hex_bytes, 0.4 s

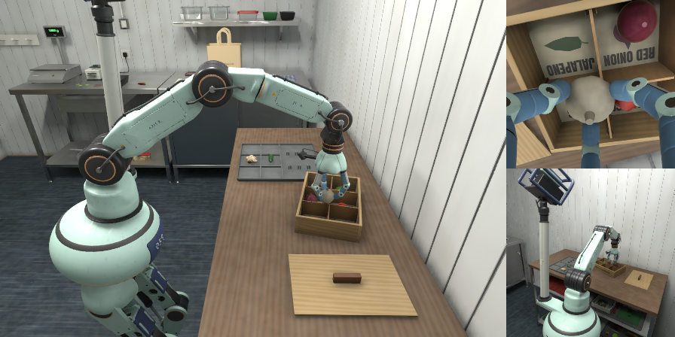R 227 562 843, 0 100 0, 82 0 57, 41, tips 0 -29 147, 24 14 147, -24 14 146. Base. Camera 673, -1 49 87, 100 1 0

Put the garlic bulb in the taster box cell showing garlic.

55381580D800800800D0C800800800800800800800800800800800800
